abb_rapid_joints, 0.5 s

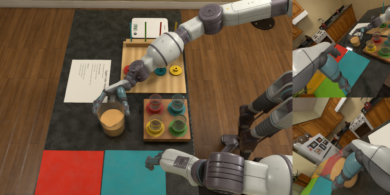R joints 79 0 -92 43 11 14 147, 879 336 86, -9 98 -20, 100 10 1, 119, tips 21 -14 152, 30 130 153, 6 130 154. L joints -5 100 19 90 110 -62 -18, 598 639 296, -1 -1 -100, -95 32 0, 119, tips 21 14 152, 30 -130 154, 6 -130 154. Torso joints 566. Base. Camera 661 901 1125, 6 -54 -84, -99 -12 1
T_ROB_R: MoveAbsJ [79.1,-0.5,-92.0,42.8,11.5,13.8,147.4], vmax, fine, tool0;
T_ROB_R: g_MoveTo 119.0;
T_ROB_R: Set_thumb [21.4,-14.4,151.6];
T_ROB_R: Set_index [30.0,129.9,153.3];
T_ROB_R: Set_middle [5.8,129.9,154.4];
T_ROB_L: MoveAbsJ [-4.6,99.6,18.9,89.5,110.4,-61.7,-17.8], vmax, fine, tool0;
T_ROB_L: g_MoveTo 119.0;
T_ROB_L: Set_thumb [21.4,13.5,151.9];
T_ROB_L: Set_index [29.9,-129.6,153.6];
T_ROB_L: Set_middle [5.8,-130.1,154.5];
Set_torso [566.2];
Set_base [0.0,0.0,0.0];

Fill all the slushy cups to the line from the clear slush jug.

T_ROB_R: MoveAbsJ [78.0,-3.8,-91.6,38.7,11.5,14.5,146.5], vmax, fine, tool0;
T_ROB_R: Set_thumb [21.9,-14.0,151.4];
T_ROB_R: Set_index [29.9,129.3,153.1];
T_ROB_R: Set_middle [5.8,129.8,154.3];
T_ROB_L: MoveAbsJ [-4.7,99.7,18.9,89.5,110.5,-61.6,-17.9], vmax, fine, tool0;
Set_base [0.1,-0.1,0.0];
